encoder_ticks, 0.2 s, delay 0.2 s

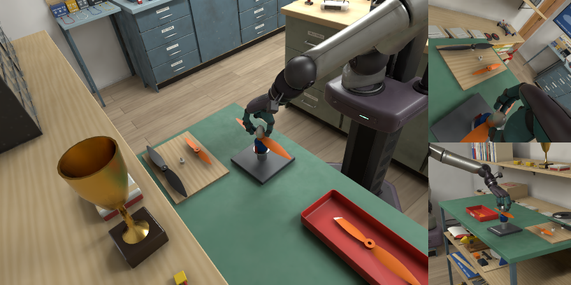R joints -67 38 -75 108 5 44 63, 501 -21 132, -1 1 -100, 42 -91 -1, 31, tips 15 24 124, 24 70 125, 6 70 125, -10 41 63, -21 40 58. Torso joints 650. Camera 904 517 711, -31 -68 -67, -83 53 -15
1290,2480,1197,3280,2105,2544,2769,31,15,24,124,24,70,125,6,70,125,-10,41,63,-21,40,58,650

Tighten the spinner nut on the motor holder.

1490,2199,1434,3403,2048,2250,2250,31,15,24,124,24,70,125,6,70,125,-10,41,66,-21,39,59,650
